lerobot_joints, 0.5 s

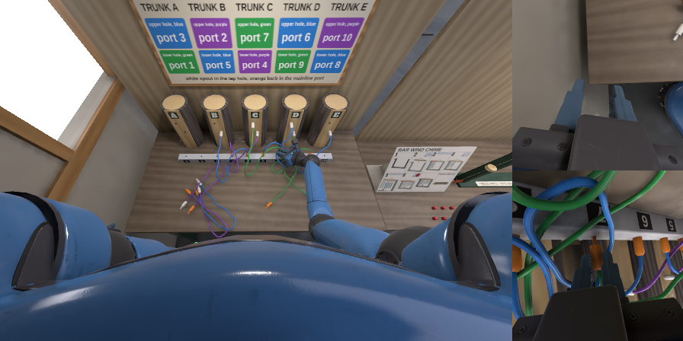R joints 5 12 70 50 -49 112, 635 -136 933, 62 53 -58, -65 76 0, 15. L joints 87 -5 131 31 -107 -90, 207 548 1098, 50 22 -84, -20 -91 -35, 36. Torso joints 831. Base. Head 0 62. Camera 94 0 1738, 47 0 -88, 0 -100 0
{"right_j1.pos": 5.2, "right_j2.pos": 11.7, "right_j3.pos": 69.6, "right_j4.pos": 50.0, "right_j5.pos": -49.3, "right_j6.pos": 111.5, "right_grip.pos": 16, "left_j1.pos": 86.9, "left_j2.pos": -5.1, "left_j3.pos": 130.7, "left_j4.pos": 30.6, "left_j5.pos": -106.8, "left_j6.pos": -89.8, "left_grip.pos": 39, "t1.pos": 831.1, "forward.pos": 0.0, "left.pos": 0.0, "turn_left.pos": 0.0, "pan.pos": 0.0, "tilt.pos": 62.0}

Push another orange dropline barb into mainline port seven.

{"right_j1.pos": 5.1, "right_j2.pos": 13.1, "right_j3.pos": 64.8, "right_j4.pos": 52.0, "right_j5.pos": -47.3, "right_j6.pos": 108.5, "right_grip.pos": 0, "left_j1.pos": 86.4, "left_j2.pos": -5.1, "left_j3.pos": 130.8, "left_j4.pos": 30.3, "left_j5.pos": -106.7, "left_j6.pos": -89.5, "left_grip.pos": 39, "t1.pos": 830.9, "forward.pos": -0.1, "left.pos": -0.1, "turn_left.pos": 0.0, "pan.pos": 0.0, "tilt.pos": 61.9}
